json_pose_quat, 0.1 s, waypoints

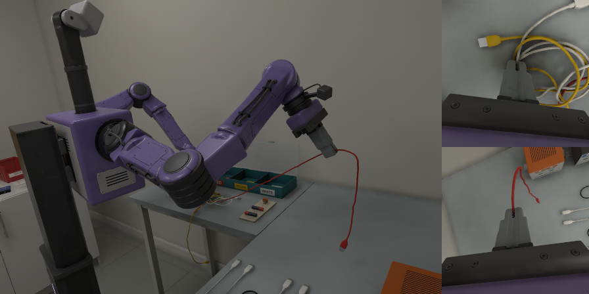R 411 -620 338, 26 -43 -86, -97 -14 -22, 2. L 481 25 21, 25 -11 -96, -38 -93 1, 3. Base. Camera -226 -1012 573, 59 76 -26, 76 -64 -12
{"right": {"position": [0.411, -0.620, 0.338], "rotation": [0.076, 0.711, -0.652, 0.250], "gripper": 0.002}, "left": {"position": [0.481, 0.025, 0.021], "rotation": [0.031, 0.972, -0.190, 0.133], "gripper": 0.003}, "base": [0.000, 0.000, 0.000]}

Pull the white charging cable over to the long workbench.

{"right": {"position": [0.406, -0.620, 0.355], "rotation": [0.082, 0.713, -0.651, 0.246], "gripper": 0.000}, "left": {"rotation": [0.030, 0.972, -0.190, 0.134], "gripper": 0.000}}
